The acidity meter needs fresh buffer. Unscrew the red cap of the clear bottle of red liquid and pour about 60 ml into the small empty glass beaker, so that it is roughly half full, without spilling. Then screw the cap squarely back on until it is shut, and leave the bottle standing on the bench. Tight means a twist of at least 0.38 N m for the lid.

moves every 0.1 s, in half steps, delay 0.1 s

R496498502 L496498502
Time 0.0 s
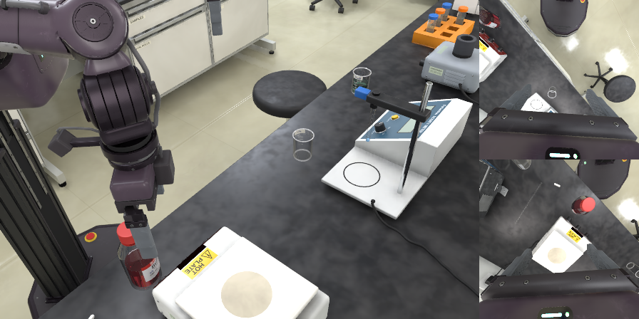C542 R461617350500600500495500600110e387531352 L483594470500600500495500600110e420523516

R498502506500500497500 L496500502500504500500
R498506513499500494500 L497502500500512500500
R500514524500498490500 L497504500498526499500
R501522537500496486500 L497506500498540499500
R503532551500496480500 L498508499500554500500
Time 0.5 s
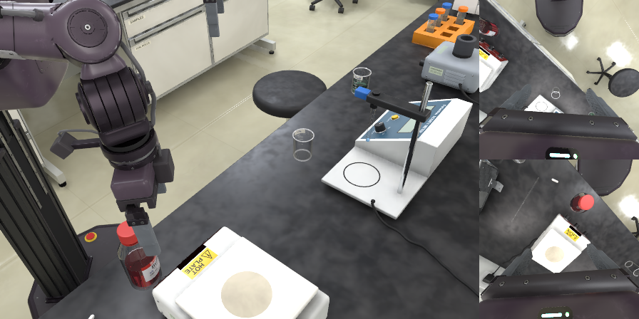C542 R462620354506600500494500600110e385534350 L483595469500600500509500600110e419523516

R504540564501496474500 L500512497500568500500
R505548575500494468500 L498514496500580500500
R507554583500492466500e481552472 L498516496500590500500e489492485
R506556588499492463500e492546480 L501518496498594499500e487492484
R506556588499494463500e506546482 L501516496498594499500
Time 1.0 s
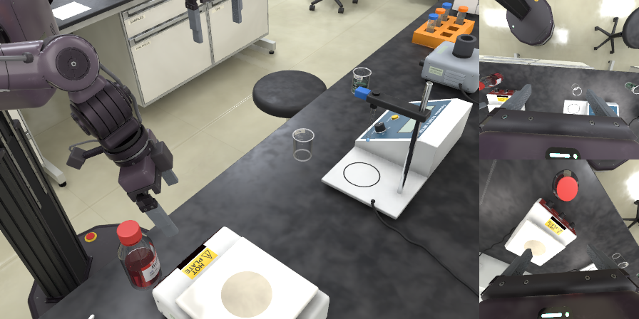C542 R464634373533594501488503599110e377546341 L483599468500600500574500567110e417521514

R508554589499494463500e521556481 L500516497501596498500
R508554589497492463500e532576479 L501516496501596498500e505506489
R506554585495492462500 L500518493500596500500e517516497
R504552581494492464500 L502518494500596500500e513512495
R498540565491490471500 L500514497500582500500e507508493
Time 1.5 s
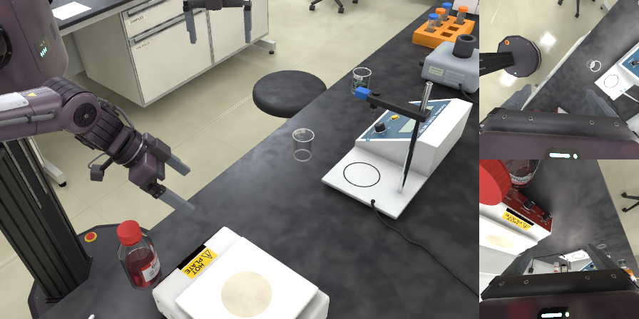C542 R466649398564577503484510598110e382565336 L484604466500600500598500480110e417521512

R492526539488490479500 L497510498500562500500e506508495
R489518526487490484500 L497508498498552499500e508510496
R491516523486490485500 L498508499498548499500e508508496
R491514516485490487500 L500508500500546500500e509510494
R487510508479488488500 L498508499500546500500e509508491
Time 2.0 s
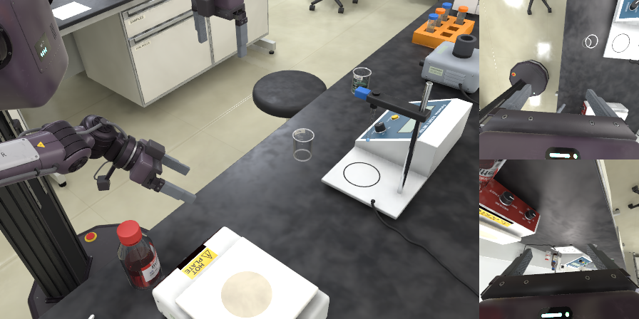C542 R465656408576565501478525594110e382583335 L485607465500600500571500430110e418522512

R484506506475486490500 L498508499500548500500e509508494
R482506504475488490500 L498506499500548500500e509508494
R477506501468484490500 L498508499500554500500
R469504492457480491500 L498512499500566500500e509512494
R463502486450476491500 L500512497498574499500e516516499
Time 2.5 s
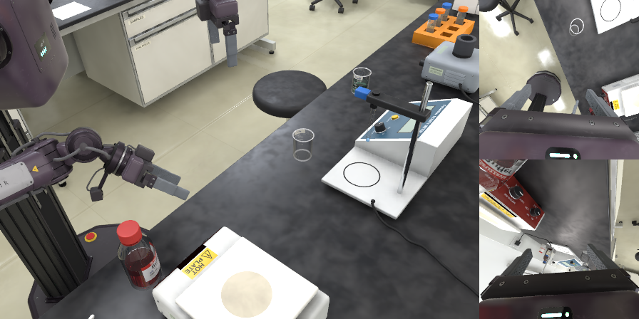C542 R459659408581558497468549581110e375604339 L485610464500600500528500404110e419523511

R458502483441474493500 L501514496498582499500e515516496
R453502479433472494500 L501516496500590500500e515516493
R451504480429472496500e443534525 L499516494500596500500e513516492
R451504480430474499500e416530531 L499516494500596497500e513512495
R450504477427476502500e408518533 L498518496501596498500e512514494
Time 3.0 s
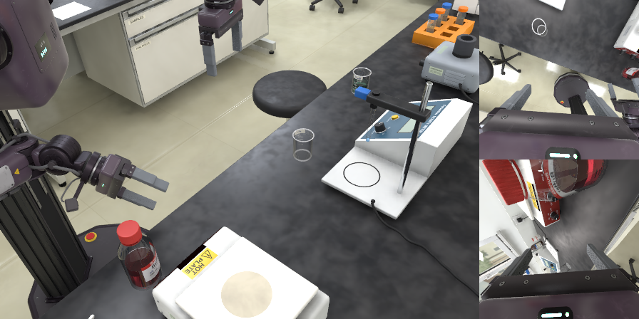C542 R447661403586549486456585529110e365614344 L486615462500600500447500415110e422527510

R453502476427478502500e410506534 L500516497500596500500e511514491
R456502476428480505500e410496537 L502516494500598500500e511516491
R457504474428480508500e425488530 L502516494500596500500e511516491
R456504471427482509500e447486523 L500518493500596500500e510516493
R458504470429484511500e456486520 L499518494500596500500e512514494
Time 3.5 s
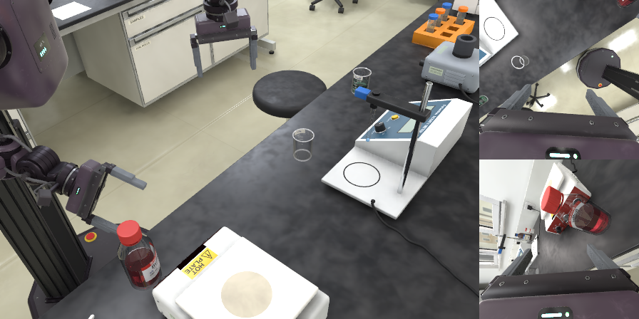C542 R434662395588540473452578460110e341614353 L486620460500600500400500492110e425530509

R459504471429484513500e459486520 L501516496500596500500e511514495
R459504471430486516500e459486523 L501516496500596500500e509516494
R463502473434490517500e459488527 L501514496500590500500e503510492
R466502476441492514500e464488526 L500512497500580500500e496500488
R471502479451494514500e477492518 L497512498500564500500e493496485
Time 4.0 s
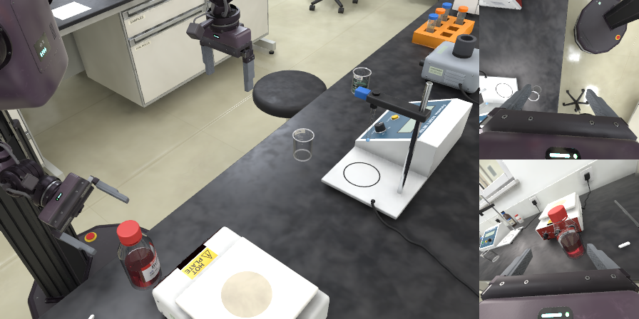C542 R424663387587530461453529417110e329610359 L487624458500600500431500573110e427533507

R477502484462496512500e481496516 L500508497500550500500
R484500491474496509500e480494518 L500504500500536500500
R491498496485498504500e482494514 L499502502498522499500
R494498498492500501500 L498500503498510499500
hold
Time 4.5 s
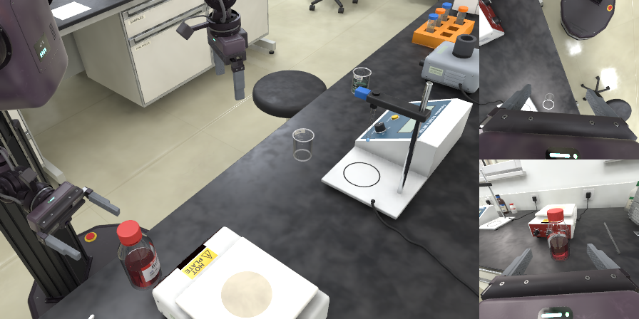C542 R419664383586526456455500411110e323607364 L487626457500600500463500593110e426532505

hold
hold
L497500500
R498498503
R497498505 L495498504
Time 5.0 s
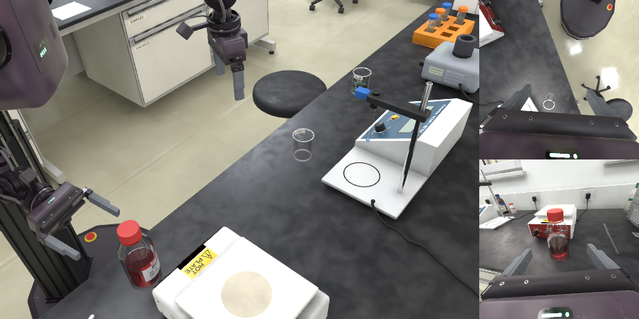C542 R419664383586526456455500411110e322607364 L487627457500600500463500593110e426532505

L495498504
hold
R497498500
hold
R499498502
R506500499
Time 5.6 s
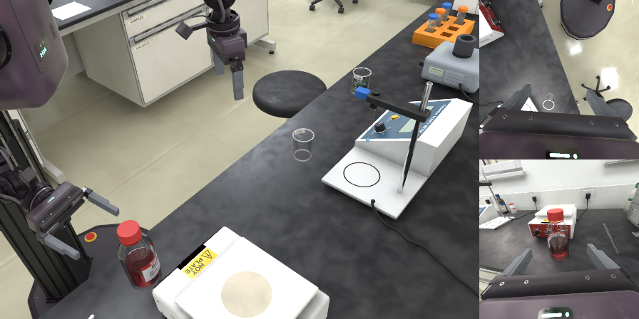C542 R419663383586526456455500411110e322607364 L487627457500600500463500593110e426532505

R513504495
R525508489
R536512484
R547516479
R553520477
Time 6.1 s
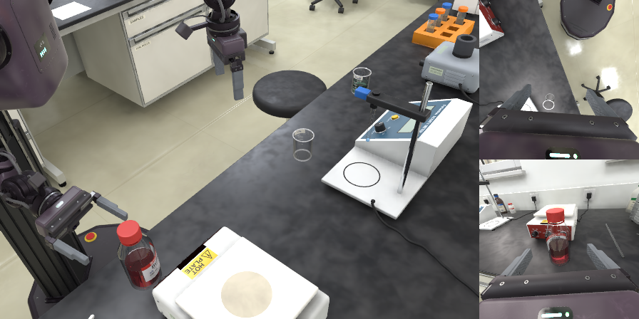C542 R425665381586526456455500411110e325610364 L487627457500600500463500593110e426532505

R556520473
R553518474
R548516478
R540512482
R529508486
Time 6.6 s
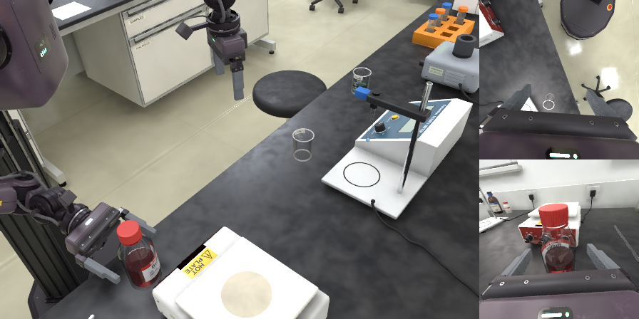C542 R440671373586526456455500411110e332618362 L487627457500600500463500593110e426532506

R517504493
hold
R499500502
R498500503500500500460
R498498503500500500460
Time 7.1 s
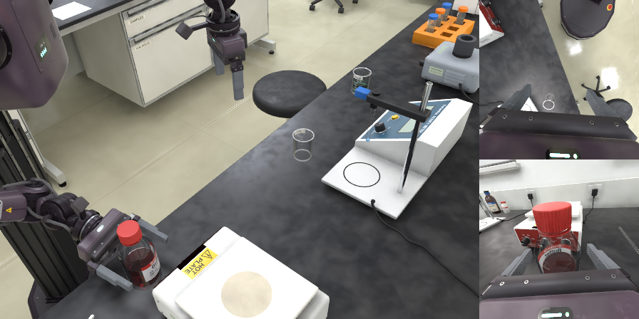C542 R445673371586526456455500411110e335620361 L487627457500600500463500593110e426532506

R497498500500500500460
R497498500
hold
R498498503500500500460
R498498503500500500460
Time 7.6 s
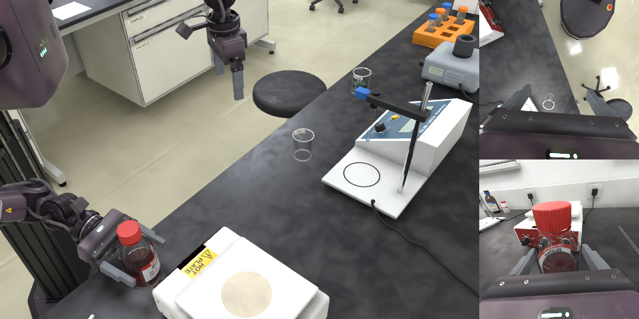C542 R445673371586526456455500411083e335620361 L487627457500600500463500593110e426532506

R499498502500500500460
R499498502500500500490
R499498502500500500490
R499498502500500500490
hold
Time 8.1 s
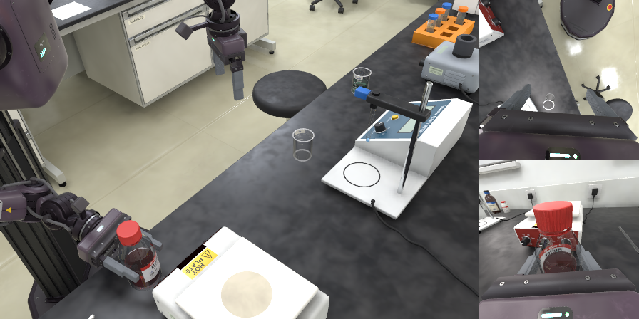C542 R445673371586526456455500411069e335620361 L487627457500600500463500593110e426532506

hold
hold
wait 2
R501492506500498500500
R504484512500496500500
R511474523500494497500
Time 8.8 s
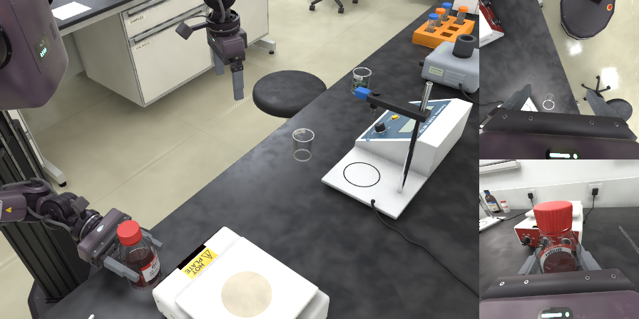C542 R445673371586526457455500411069e335619361 L487627457500600500463500593110e426532506

R516468536500490497500
R526466553500484500500
R536472570500478500500
R546484584500474500500
R550490595500472500500
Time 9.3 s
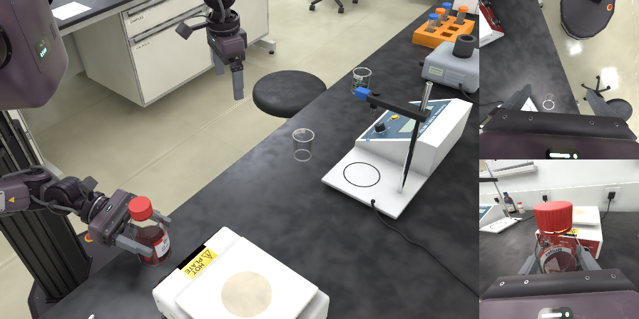C542 R452666383591526468467500406069e338620360 L487627457500600500463500593110e426532506

R551494598500470500500
R550496599500468500500
R550496602500468500500
R550494599500470500500
R550496599500470500500
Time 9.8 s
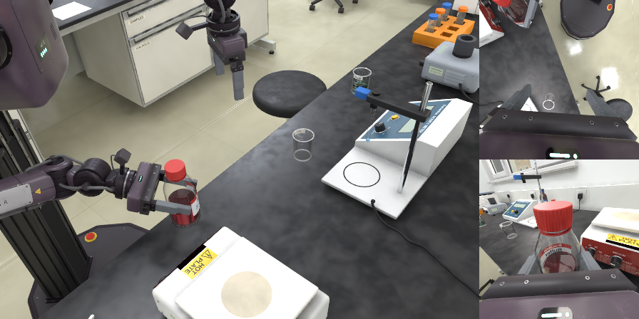C542 R467665410596526495494500400069e348630362 L487627457500600500463500593110e426532506

R548496601500468500500
R548496601500468500500
R548496601500470500500
R547496600500470500500
R546496597500468500500
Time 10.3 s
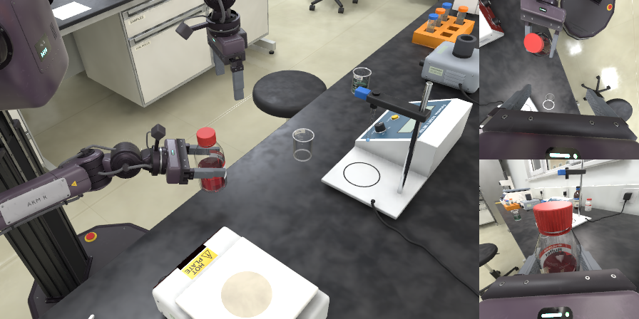C542 R481664437594526522523500403069e363639367 L487627457500600500463500593110e426532506

R541494588500472500500
R533496575500476500500
R523496553500484500500
R513496534502490501500
R504496515
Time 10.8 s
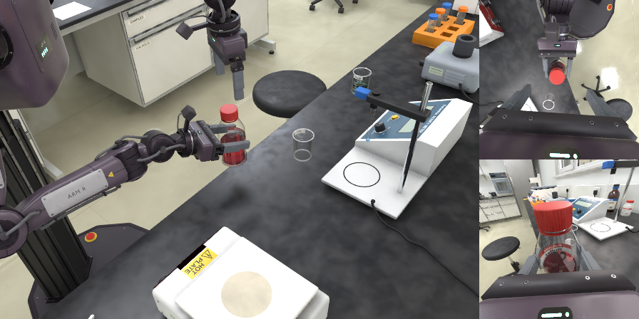C542 R492664459586526543545499411069e379644373 L487627457500600500463500593110e425532506

R499496504
hold
hold
L498506503500500500460
L496514502500500500460
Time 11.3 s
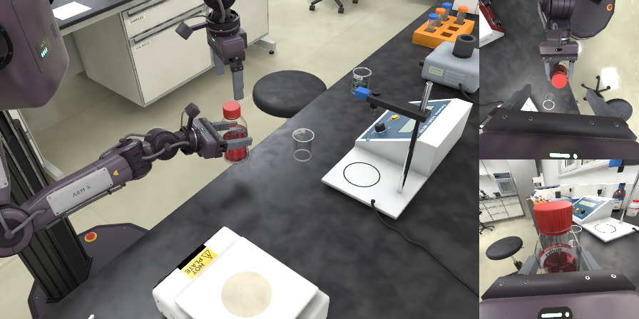C542 R493664461585526545547500412069e380644374 L487627457500600500463500593110e425532506

L496524502500500500460
L496536502
L498548503500500500470
L499552502
L497548500
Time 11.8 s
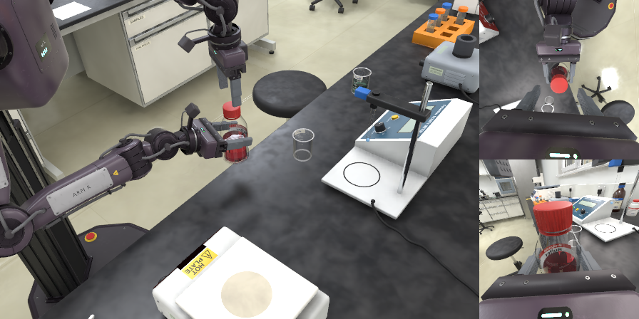C542 R493664461585526545547500412069e380644374 L487635457500600500463500593070e428536505

L496540502
L498528503
L498516503
hold
L496500502
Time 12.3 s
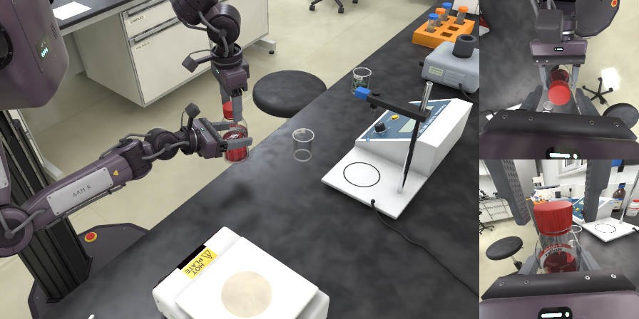C542 R493664461585526545547500412069e380644374 L487645457500600500463500593066e431541504

L496498502500500500460
L496498502500500500460
L499498502500500500460
hold
L496498502
L496498502498500499460
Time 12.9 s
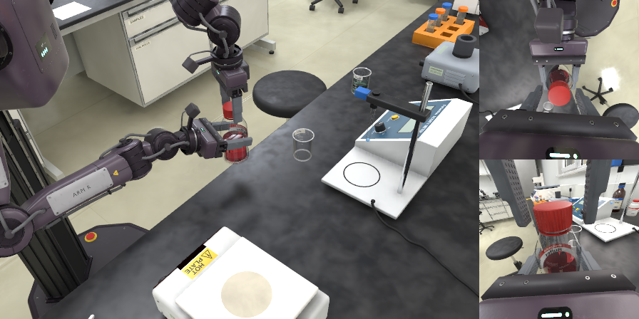C542 R493664461585526545547500412069e380644374 L487646457500600500463500593059e432541504

L496498502498500499460
L498498503500500500490
L499498502500500500490
L497498500500500500490
hold
